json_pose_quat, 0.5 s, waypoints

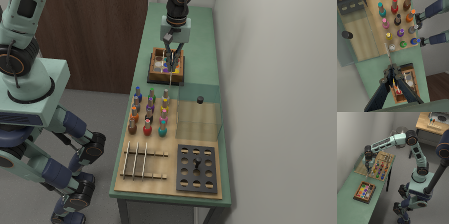R 502 137 147, 0 -1 -100, -100 1 0, 2. Camera 482 -634 779, 2 65 -76, 100 5 7
{"arm": {"position": [0.502, 0.137, 0.147], "rotation": [0.003, 0.703, -0.711, 0.003], "gripper": 0.002}}

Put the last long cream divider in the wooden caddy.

{"arm": {"position": [0.505, 0.276, 0.127], "rotation": [-0.001, 0.704, -0.711, 0.002], "gripper": 0.000}}
